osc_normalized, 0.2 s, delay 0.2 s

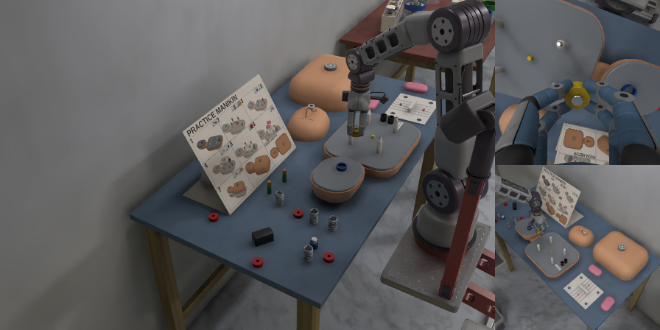R 674 -185 152, 0 -1 -100, -31 95 -1, 13, tips 20 -14 145, 18 15 145, -18 17 146, -18 -17 146. Base. Camera 129 1196 1108, 47 -65 -60, -83 -55 -5

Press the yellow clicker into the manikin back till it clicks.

[-0.039, -0.262, -0.030, -0.001, 0.002, -0.062, 1.00, 0.000, 0.000, 0.000, 0.000, 0.000, 0.000, 0.000, 0.000, 0.000, 0.000, 0.000, 0.000, 0.000, 0.000, 0.000]
